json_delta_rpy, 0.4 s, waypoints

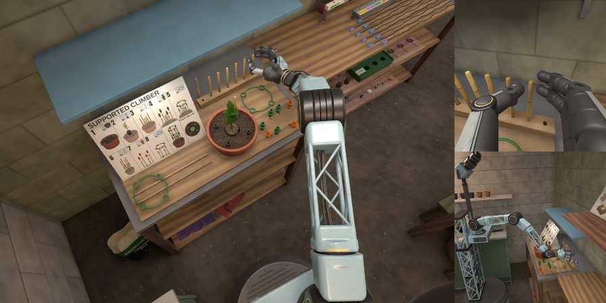R 1041 -327 1009, 94 27 -20, 28 -96 0, 22, tips 0 -23 176, 30 22 178, 0 22 179, -30 122 159. Base. Camera 209 182 2051, 40 -16 -90, -44 -90 -3

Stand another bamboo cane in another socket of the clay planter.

{"arm": {"position": {"x": 1.5, "y": 0.1, "z": -1.2}, "rotation": {"roll": 0.0, "pitch": 0.0, "yaw": -0.2}, "grip": 0.13, "thumb": {"thumb_x": 0.0, "thumb_y": 1.0, "thumb_z": 1.0}, "index": {"index_x": 0.0, "index_y": -2.0, "index_z": 0.0}, "middle": {"middle_x": 0.0, "middle_y": -3.0, "middle_z": 0.0}, "ring": {"ring_x": 0.0, "ring_y": 2.0, "ring_z": -2.0}}, "base": {"forward": -0.2, "left": 0.0, "turn_left": 0.0}}
